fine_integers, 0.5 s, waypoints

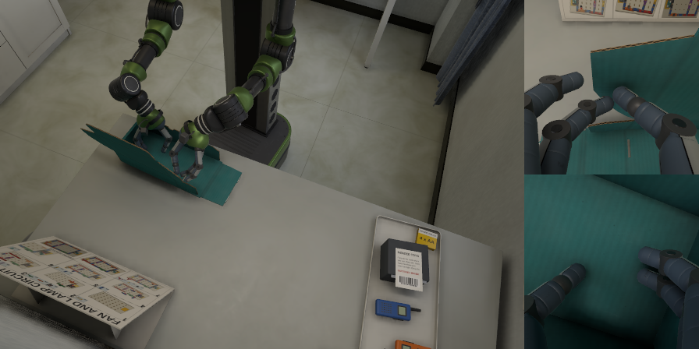R 541 -19 802, 36 13 -92, 49 -87 7, 49, tips 0 -34 145, 12 33 147, -12 32 146. L 624 182 945, 77 0 -64, 0 -100 0, 12, tips 0 10 146, 12 -34 147, -12 -4 147. Base. Camera 995 627 1904, -44 -21 -87, -50 87 4
54111,-1891,80206,-29404,-7870,-6129,4928,0,-3370,14501,1152,3324,14666,-1152,3214,14617,62372,18191,94532,-28433,-70,-13310,1228,0,992,14568,1152,-3447,14661,-1151,-445,14706,0,0,0

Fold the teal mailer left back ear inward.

54000,-1956,78889,-29660,-7896,-6148,6055,0,-4287,14660,1152,3339,14661,-1151,3439,14672,62703,23985,88651,-32908,-1755,-10275,0,0,-1180,13427,1151,-1489,14245,-1151,1214,13820,12,-4,0
